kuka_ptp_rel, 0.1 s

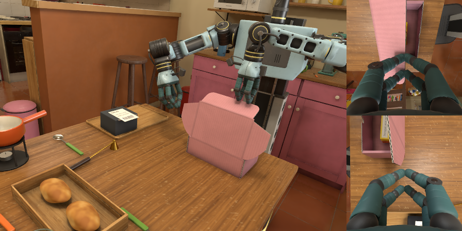R joints 51 45 -43 88 83 -90 35, 528 -207 175, 3 42 -91, 100 -8 0, 0, tips 19 -5 131, 19 8 131, -19 7 130, -19 -7 131. L joints 89 22 -81 92 90 -98 65, 466 40 255, 1 0 -100, -100 9 -1, 0, tips 19 5 131, 19 -4 130, -19 -4 130, -19 5 130. Torso joints 690. Base. Camera 1305 266 521, -79 -47 -39, -55 83 10

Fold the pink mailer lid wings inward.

R: PTP_REL {A1 -0.23, A2 0.10, A3 -0.01, A4 0.15, A5 -0.04, A6 0.20, A7 -0.03}
L: PTP_REL {A1 -0.79, A2 -0.06, A3 -1.07, A4 -0.06, A5 -0.88, A6 1.33, A7 -0.02}
L: SET_thumb({thumb_x 0.0, thumb_y 1.6, thumb_z 0.2})
SET_torso({t1 1.7})
